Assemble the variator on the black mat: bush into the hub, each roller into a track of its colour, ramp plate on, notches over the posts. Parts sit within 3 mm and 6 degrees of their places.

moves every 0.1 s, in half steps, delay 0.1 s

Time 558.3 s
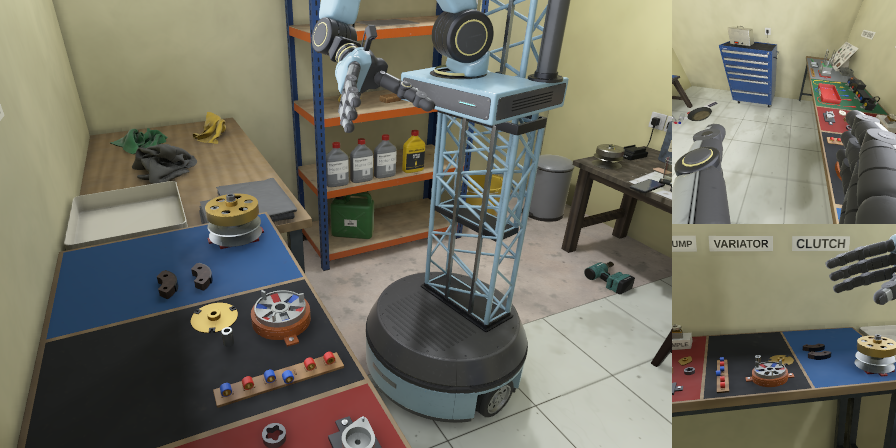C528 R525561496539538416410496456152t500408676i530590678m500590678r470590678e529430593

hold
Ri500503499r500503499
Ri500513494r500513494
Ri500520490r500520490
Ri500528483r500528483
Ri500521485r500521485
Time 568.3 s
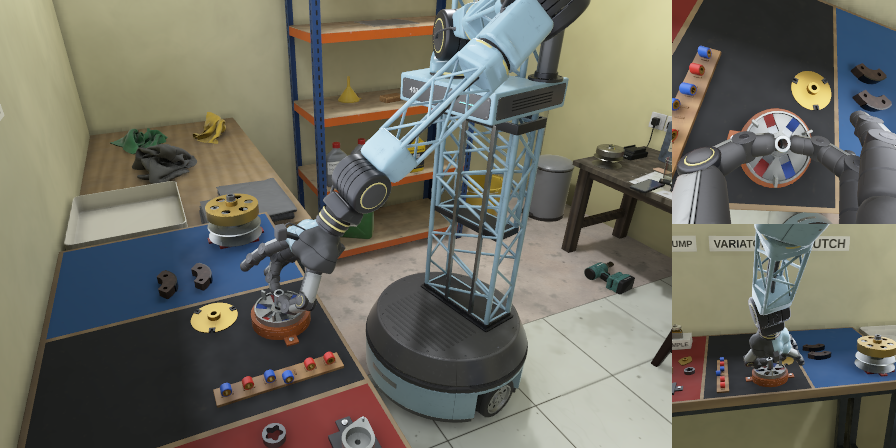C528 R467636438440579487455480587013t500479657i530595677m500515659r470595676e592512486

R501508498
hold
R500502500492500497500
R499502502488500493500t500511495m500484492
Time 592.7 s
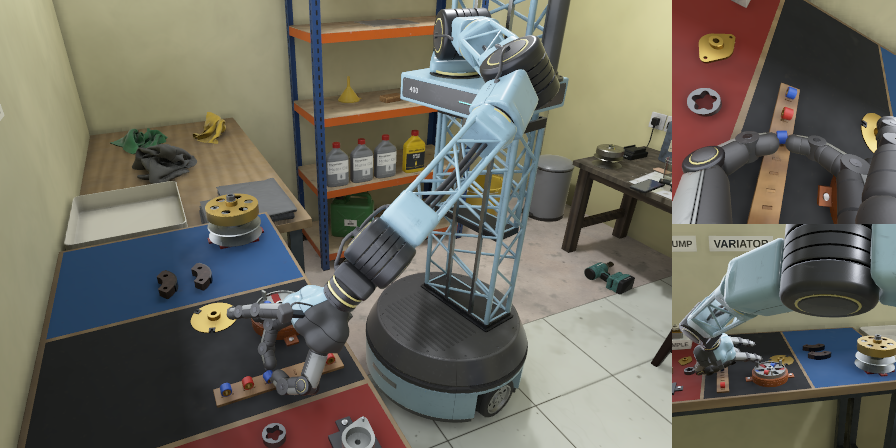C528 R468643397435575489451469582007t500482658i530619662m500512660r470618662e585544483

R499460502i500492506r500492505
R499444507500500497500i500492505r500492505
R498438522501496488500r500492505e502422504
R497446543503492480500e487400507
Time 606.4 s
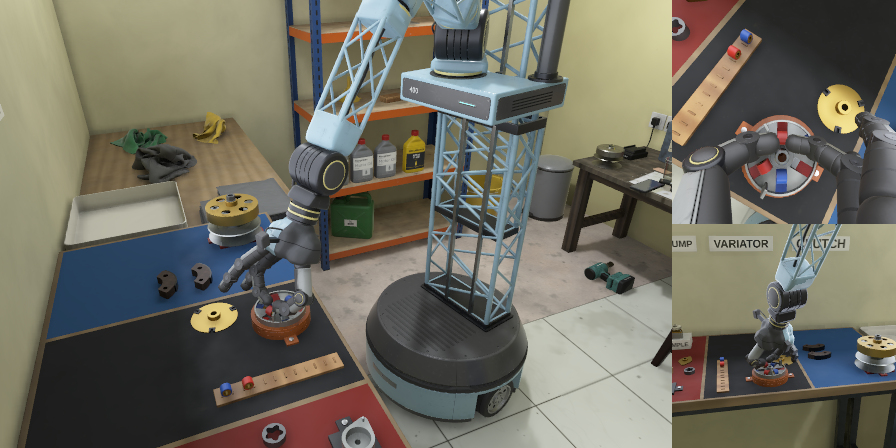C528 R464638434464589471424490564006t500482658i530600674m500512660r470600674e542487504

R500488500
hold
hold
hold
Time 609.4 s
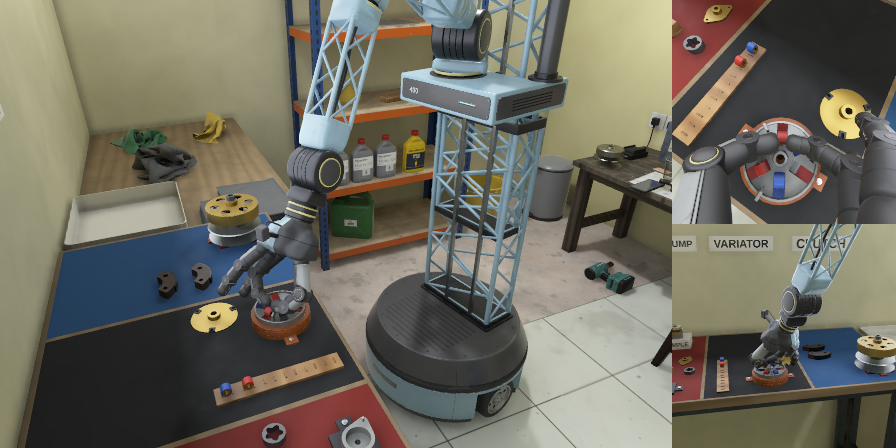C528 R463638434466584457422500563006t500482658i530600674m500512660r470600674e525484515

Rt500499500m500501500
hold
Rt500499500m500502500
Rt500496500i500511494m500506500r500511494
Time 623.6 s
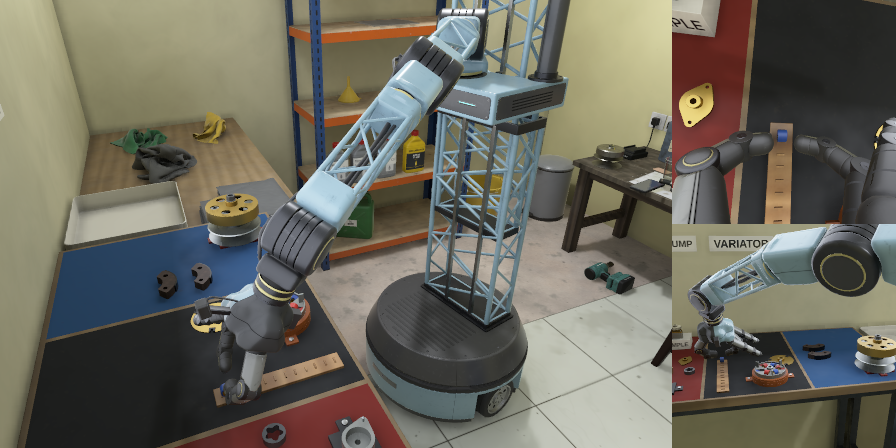C528 R451640391453588492464489593024t500475658i530624657m500523660r470625657e542545491

R499514502m500495500
R500514500t500504500m500495500
Rt500504500m500495500
R500504500t500504500m500495500
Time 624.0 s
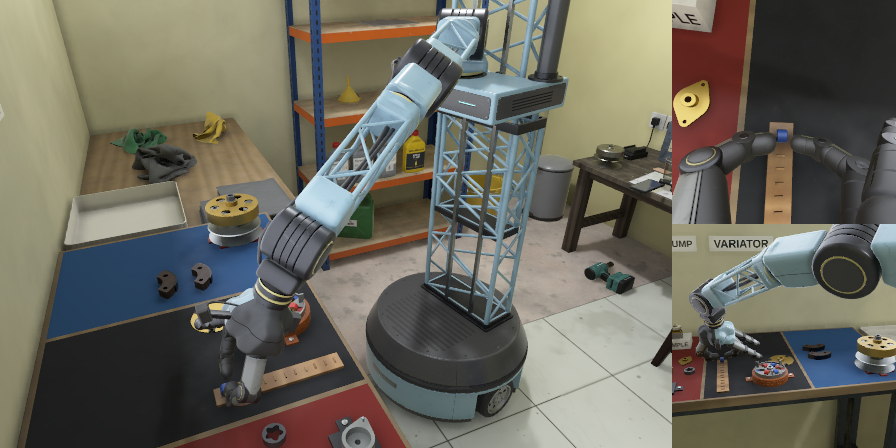C528 R451643391453588491464490593015t500479658i530624657m500517660r470625657e542546491

Rt500504500m500494500
Rt500504499m500494499
Rt500504499m500494499
Rt500501498m500497498
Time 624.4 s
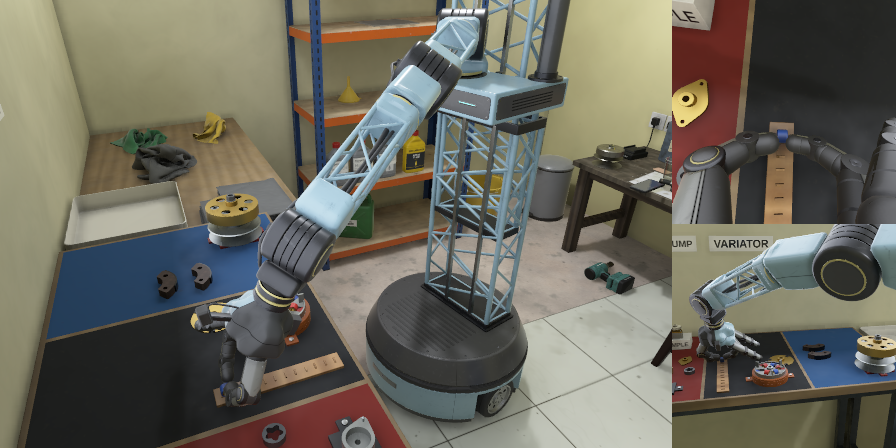C528 R451644391453588491464490593007t500482659i530624657m500512661r470625657e542547491

Rt500503497i500496503m500495496r500496503
R500500500i500492506r500492507
R500492500t500504498i500491507m500494497
R502478501i500495504r500492506
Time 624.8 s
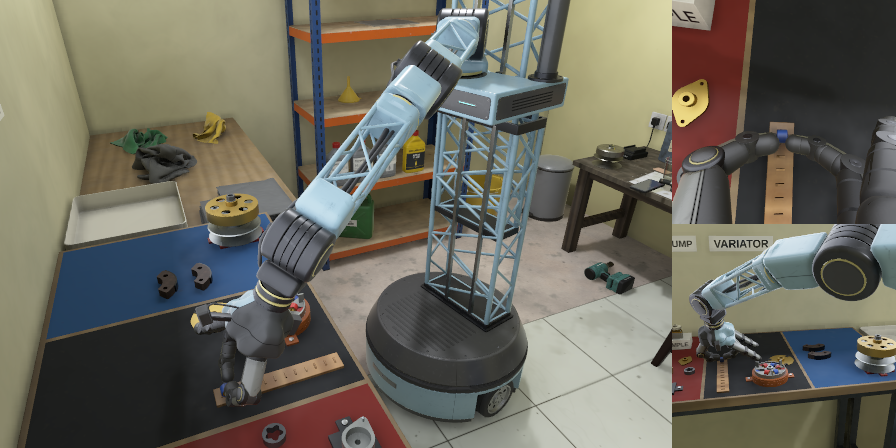C528 R451644391453588491464490593006t500482658i530618663m500512660r470621660e542547491

R500458503i500499501r500493505
R500440503500498500500
R505442514503486500500r500493504
R509452525506474499500r500493504
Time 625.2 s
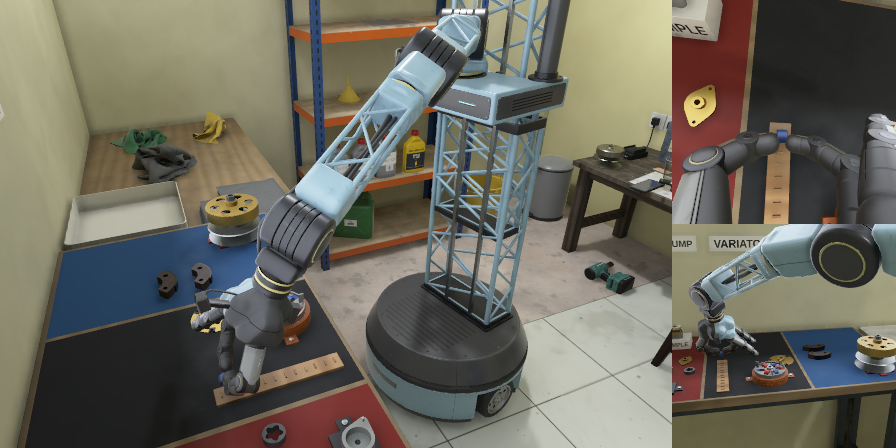C528 R451636392453588491463490593006t500482658i530611668m500512661r470612667e544539490

R516472535506468499500i500499500r500493504
R516488538507464498500r500493504
R515498539508462499500
R513498538507462501500i500495503r500496502
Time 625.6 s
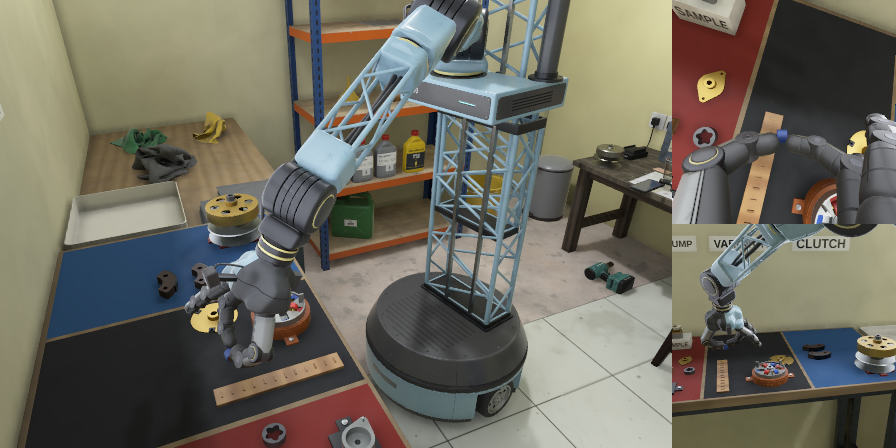C528 R454630398456589484444487582006t500482658i530610669m500512661r470604672e548518491

R516498538506462499500i500493504
R517498536507462498500
R514498537507462498500i500495502
R514498537507462498500i500496502
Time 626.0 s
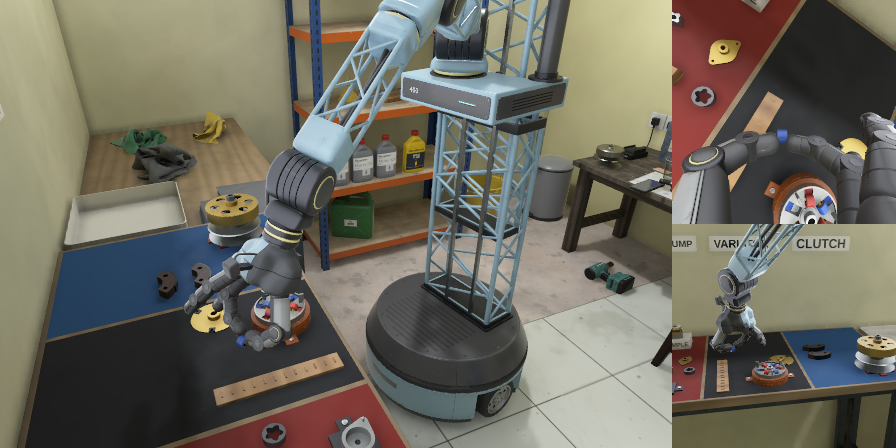C528 R457630405462589477424483562006t500482658i530604672m500512661r470600674e544504496

R514498537507464498500
R514498537507464498500
R514498537507462498500
R514498537507462498500
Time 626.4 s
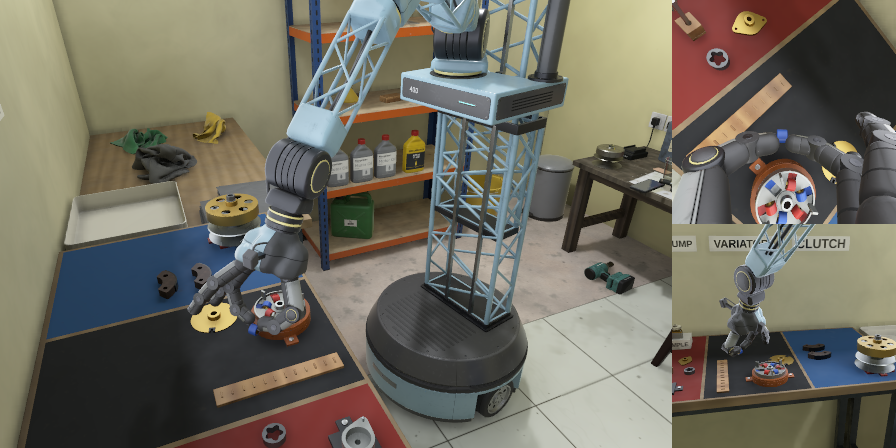C528 R460630413469591472410481539006t500482658i530600674m500512661r470600674e536494503

R513498535507462498500
R516498535507462498500
R516498535507462498500
R514500537507462498500
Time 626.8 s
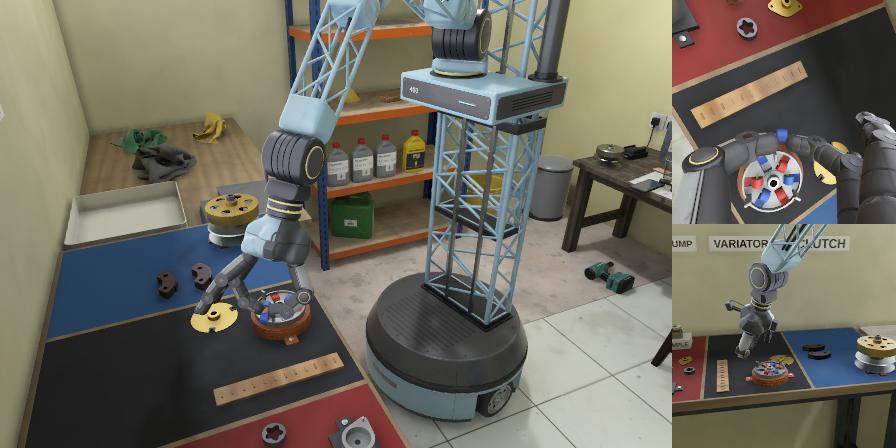C528 R464630420478593469403480511006t500482658i530600674m500512661r470600674e526487512

R513498535507462498500
R514498534507462498500
R515500532507464498500
R514502531507466498500
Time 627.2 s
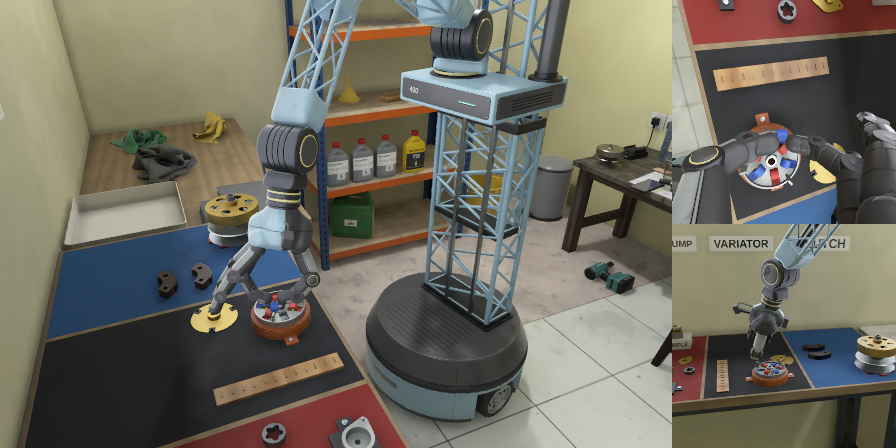C528 R467629427487594469403481483006t500482658i530600674m500512661r470600674e516484521

R512516524504474498500
R506528515501484498500
R502534507501492498500e478524506
R500528503501498498500e484522500
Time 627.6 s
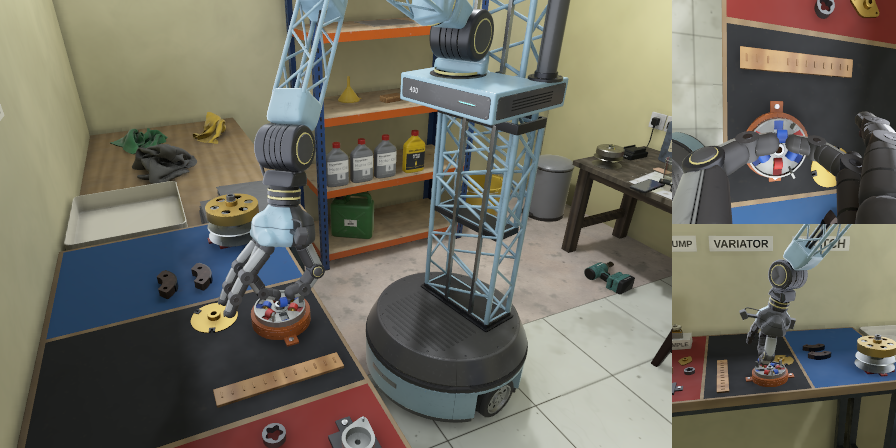C528 R470632432493595470408482464006t500482658i530600674m500512661r470600674e509485527

R500516500
hold
hold
hold
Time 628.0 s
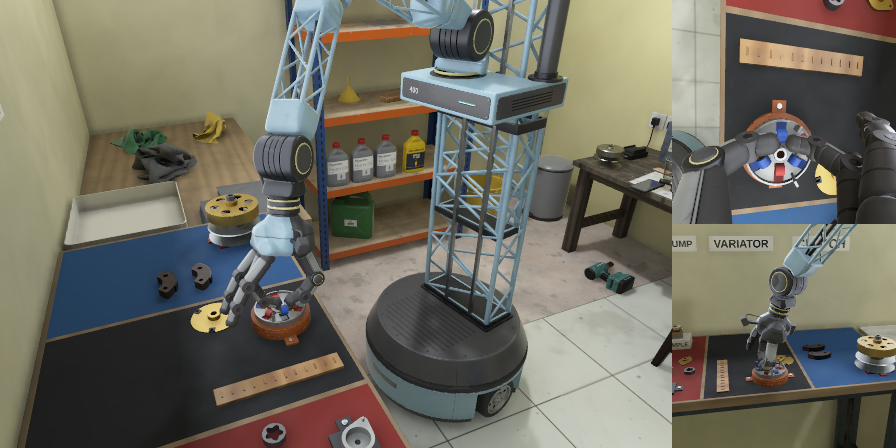C528 R470636432494595471409483463006t500482658i530600674m500512661r470600674e507488526

hold
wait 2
R496500502503502487500
R493500502504502475500
R488500503505504468500m500493496
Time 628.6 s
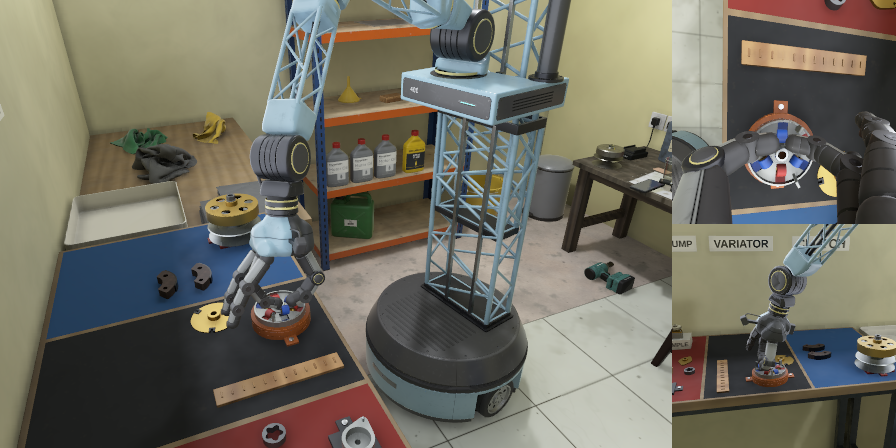C528 R470637432499596472407488464006t500482658i530600674m500512661r470600674e506489527

R492498501505504468500
R496498499503502480500
R498502499502500491500
R502506501
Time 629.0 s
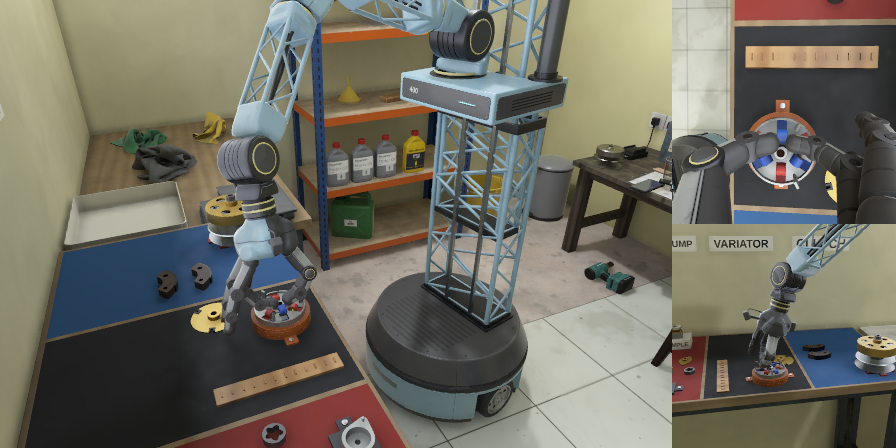C528 R468637433515596475406506466006t500482658i530600674m500512660r470600674e496498533

R500508500
R497506500499500502500
R496502499498500503500
R500498500494500511500
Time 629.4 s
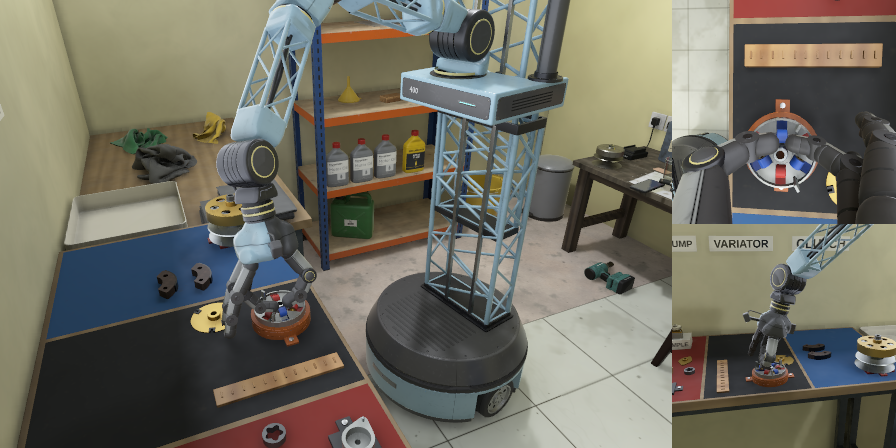C528 R468638433515596475406505466006t500482658i530600674m500512660r470600674e495500533

R503498500492500517500
R507500501494500518500
R506502502495500516500
hold
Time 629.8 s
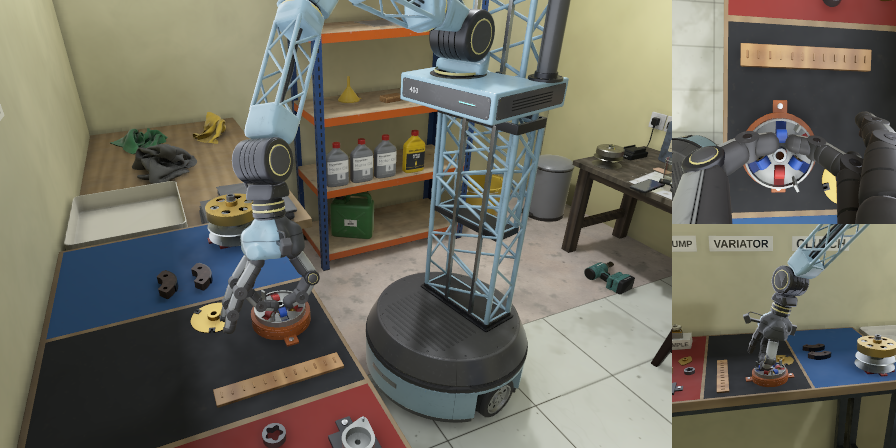C528 R469638433505595470406494466006t500482658i530600674m500512660r470600674e498495532

hold
hold
hold
hold
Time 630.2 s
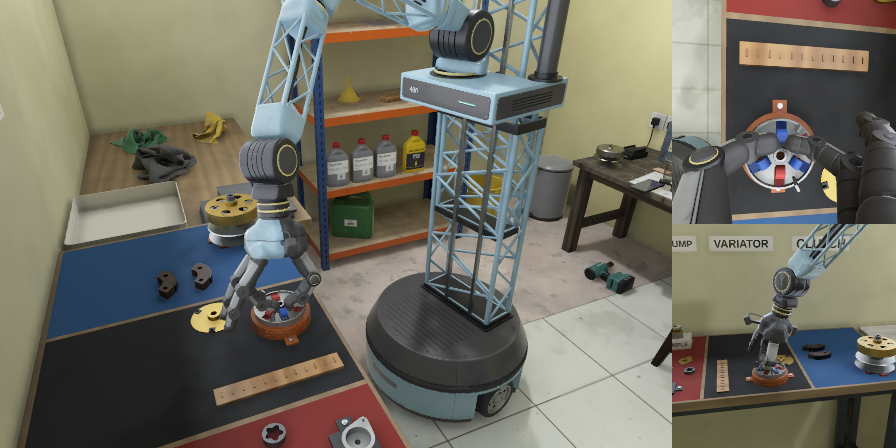C528 R469638433502595470406491466006t500482658i530600674m500512660r470600674e500493531

Rt500503499m500495497
Rt500501500m500498499
Rt500499500m500501500
hold
Rm500502500
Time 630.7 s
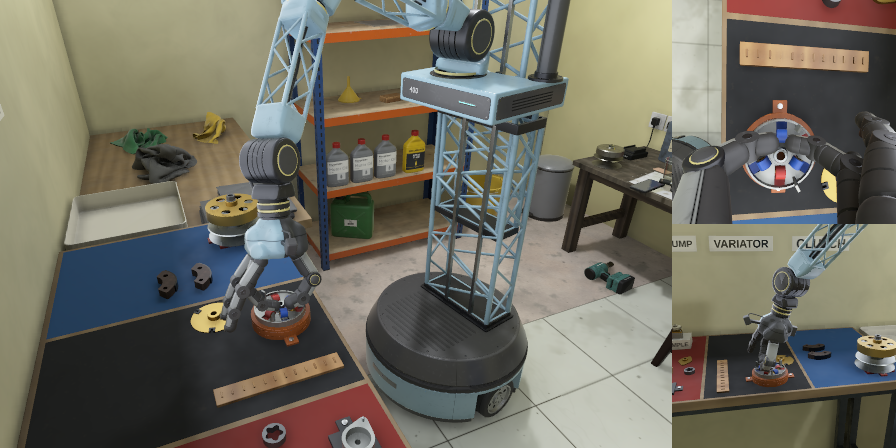C528 R469638433502595470406491466006t500482659i530600674m500511660r470600674e500493531

R500500500t500496499i500511494m500506500r500511494
Rt500494499i500516490m500509500r500517489
Rt500493500i500516489m500509500r500518488
Rt500496500i500513490r500513490
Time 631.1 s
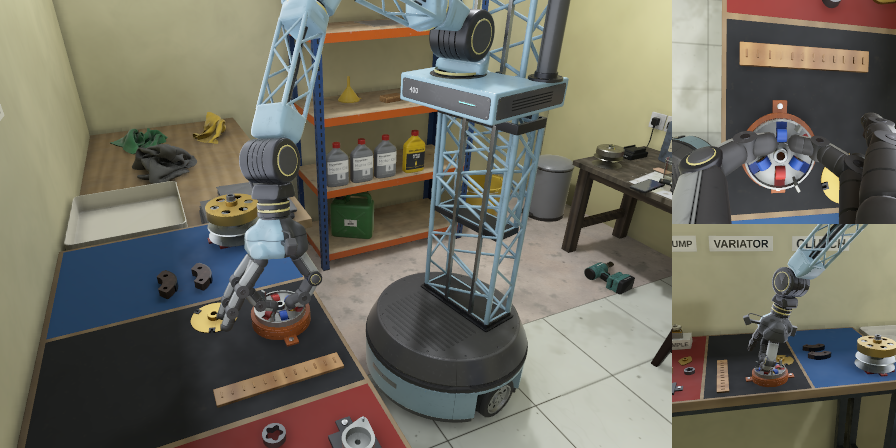C528 R469638433502595470406491466015t500478658i530609669m500517660r470609669e500493531

Rt500499500i500510492r500509493
hold
hold
Rr500501499
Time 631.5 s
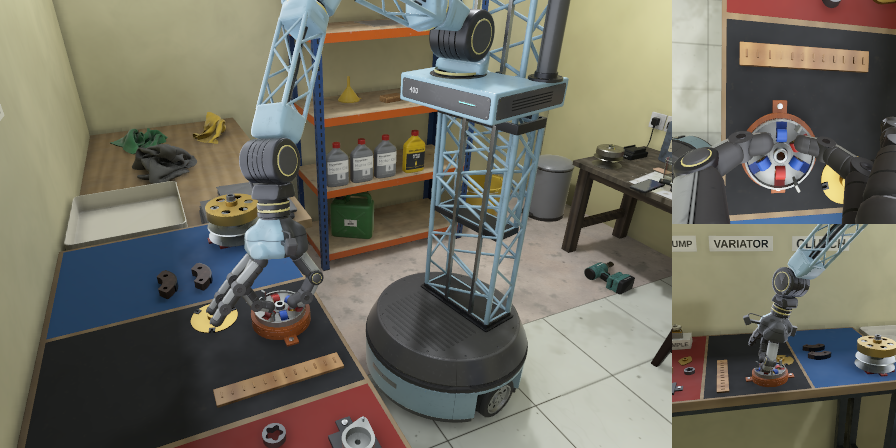C528 R469638433502595470406491466024t500475658i530623658m500523660r470624658e500493531

Ri500501499
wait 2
R500474500t500497500m500503500
R494452501t500496500m500504500
R468444505494496498500
R437460512489490494500
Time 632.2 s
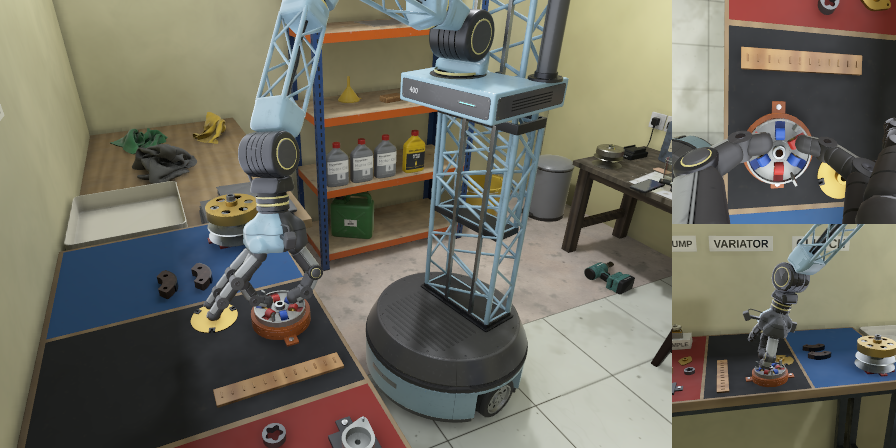C528 R468633432502595469406491466028t500473658i530624657m500525660r470624657e501490532

R407478519483488492500
R400492524480486490500
R399500525480486490500
R399504525480486490500
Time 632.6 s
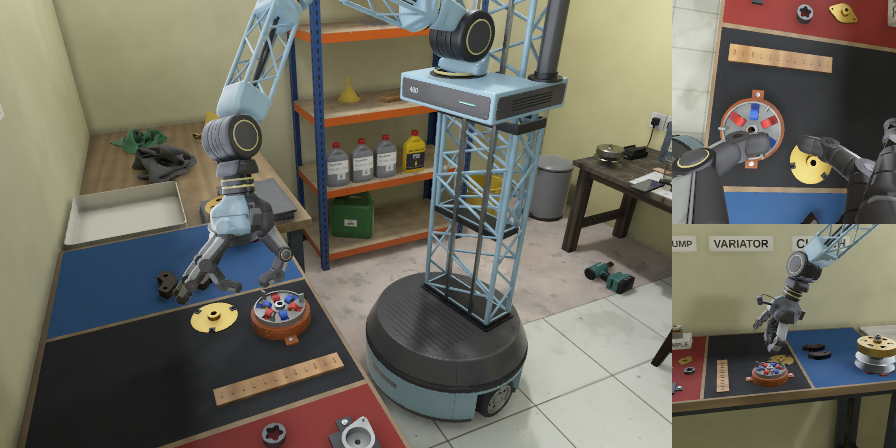C528 R453628435509592461409492459032t500471658i530625657m500527660r470624657e487496546

R412524525482488491500
R429548523485492493500
R459562514491496495500
R483562505e484566508
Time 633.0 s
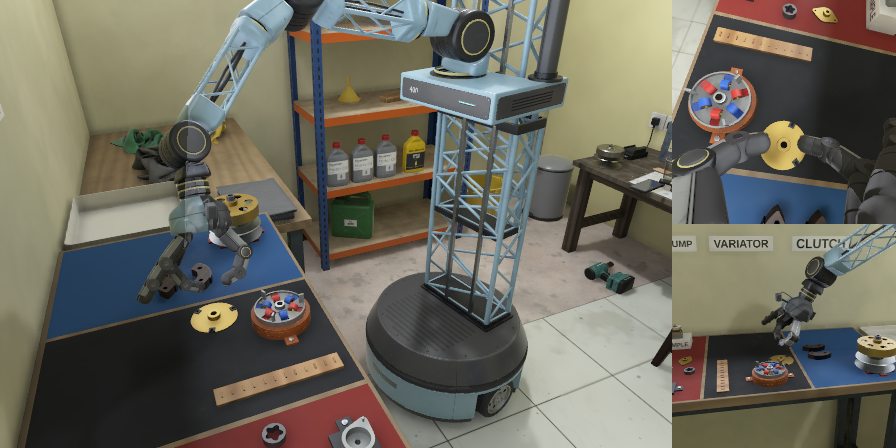C528 R435632440519586452413492452032t500471658i530625657m500527660r470625657e475514558

R498550499
R500536500
R500518500
hold
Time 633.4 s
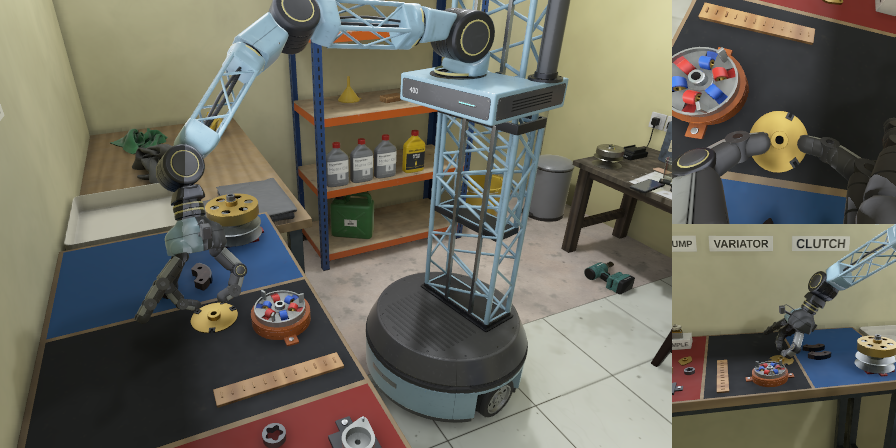C528 R433643441520585451413492451032t500471658i530625657m500527660r470625657e473525559

hold
hold
hold
R502512504t500506500m500496500
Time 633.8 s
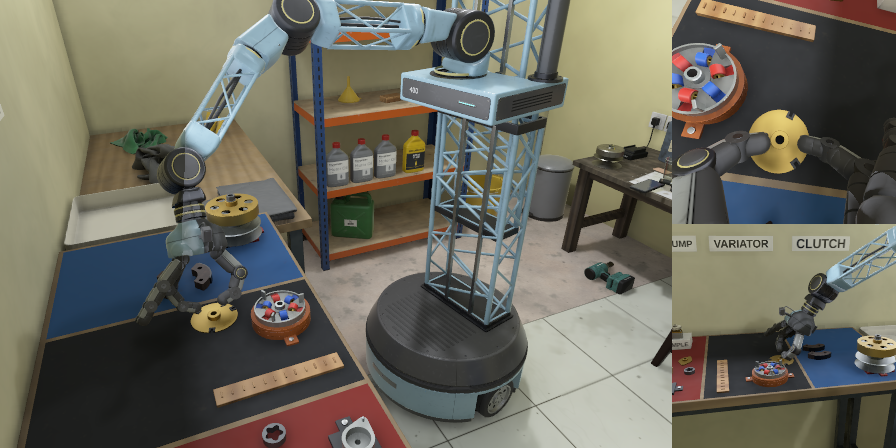C528 R433644441520585451413492452032t500471658i530625657m500527660r470625657e473525559

R503524505500498500500t500507500m500495500
R502526504m500495500
R500516500m500495500
R502506501t500497500m500495500
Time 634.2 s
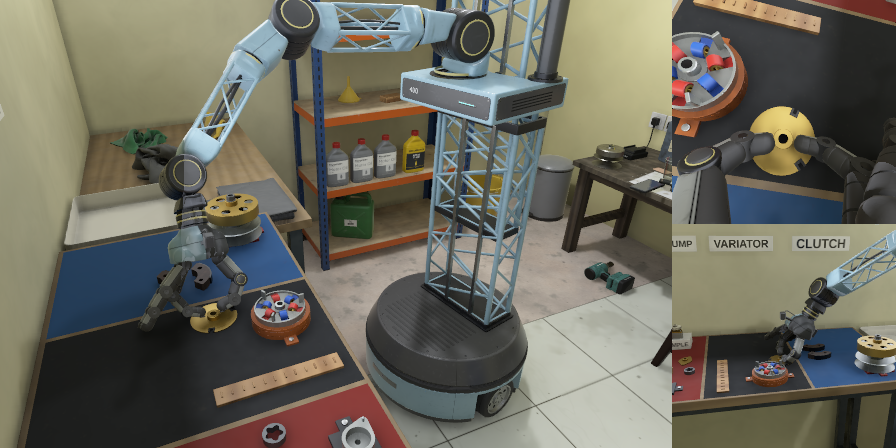C528 R433648441520585451413492451021t500477658i530625657m500522660r470625657e472528559

R502502501m500495500
Rt500499500m500498499
Rt500503499i500496503m500496498r500496503
Ri500493506r500493506
